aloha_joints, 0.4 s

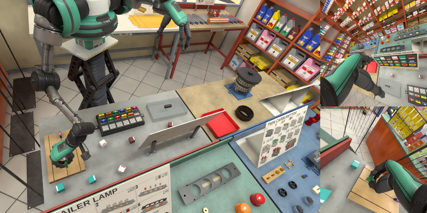R joints 2 28 13 86 -10 -106 102, 323 -551 81, 0 0 -100, -53 -85 1, 4, tips 15 35 124, 24 55 125, 6 54 126, -10 40 62, -21 39 56. L joints 97 0 -59 76 52 -108 61, 490 -85 554, 0 0 -100, -100 0 0, 96, tips 15 12 123, 21 -106 124, 4 -106 125, -13 -107 122, -28 -104 102. Torso joints 441. Base. Camera 710 -685 871, -20 64 -74, 86 48 19
[1.693, 0.005, -1.028, 1.332, 0.899, -1.890, 1.067, 1.00, 0.015, 0.012, 0.123, 0.021, -0.106, 0.124, 0.004, -0.106, 0.125, -0.013, -0.107, 0.122, -0.028, -0.104, 0.102, 0.042, 0.492, 0.227, 1.506, -0.167, -1.842, 1.785, 0.04, 0.015, 0.035, 0.124, 0.024, 0.055, 0.125, 0.006, 0.054, 0.126, -0.010, 0.040, 0.062, -0.021, 0.039, 0.056, 0.441, 0.000, 0.000, 0.000]

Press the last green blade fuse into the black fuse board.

[1.694, 0.004, -1.028, 1.331, 0.899, -1.890, 1.067, 1.00, 0.015, 0.012, 0.123, 0.021, -0.106, 0.124, 0.004, -0.106, 0.125, -0.013, -0.107, 0.122, -0.028, -0.104, 0.102, -0.073, 0.470, 0.036, 1.845, -0.184, -1.898, 1.684, 0.00, 0.017, 0.051, 0.118, 0.022, 0.047, 0.122, 0.005, 0.045, 0.122, -0.010, 0.040, 0.058, -0.021, 0.039, 0.054, 0.441, 0.000, 0.000, 0.000]
